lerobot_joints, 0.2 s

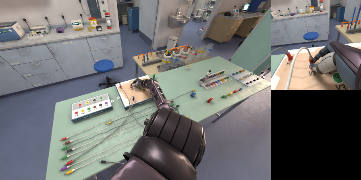R joints -3 34 40 74 65 -48 14, 432 -531 903, 59 43 -68, 60 -80 1, 0, tips 14 32 104, 14 49 106, 6 38 53, -9 36 47, -19 35 43. Torso joints 762. Base. Head -56 48. Camera 92 -69 1482, 37 -56 -74, -83 -55 0
{"j1.pos": -3.1, "j2.pos": 33.5, "j3.pos": 39.9, "j4.pos": 73.6, "j5.pos": 65.2, "j6.pos": -47.6, "j7.pos": 13.7, "grip.pos": 0, "thumb_x.pos": 14.3, "thumb_y.pos": 31.7, "thumb_z.pos": 103.9, "index_x.pos": 14.2, "index_y.pos": 49.0, "index_z.pos": 105.6, "middle_x.pos": 5.7, "middle_y.pos": 38.1, "middle_z.pos": 52.6, "ring_x.pos": -8.6, "ring_y.pos": 36.2, "ring_z.pos": 47.3, "little_x.pos": -18.5, "little_y.pos": 35.4, "little_z.pos": 42.7, "t1.pos": 761.7, "forward.pos": 0.0, "left.pos": 0.0, "turn_left.pos": 0.0, "pan.pos": -56.5, "tilt.pos": 47.6}

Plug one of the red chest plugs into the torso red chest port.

{"j1.pos": -2.6, "j2.pos": 33.2, "j3.pos": 39.4, "j4.pos": 72.0, "j5.pos": 65.6, "j6.pos": -47.1, "j7.pos": 12.4, "grip.pos": 0, "thumb_x.pos": 15.7, "thumb_y.pos": 53.1, "thumb_z.pos": 94.1, "index_x.pos": 17.1, "index_y.pos": 27.0, "index_z.pos": 95.4, "middle_x.pos": 5.7, "middle_y.pos": 38.1, "middle_z.pos": 52.5, "ring_x.pos": -8.7, "ring_y.pos": 36.3, "ring_z.pos": 47.1, "little_x.pos": -18.2, "little_y.pos": 35.5, "little_z.pos": 42.8, "t1.pos": 761.5, "forward.pos": -0.1, "left.pos": 0.1, "turn_left.pos": 0.0, "pan.pos": -56.4, "tilt.pos": 47.6}
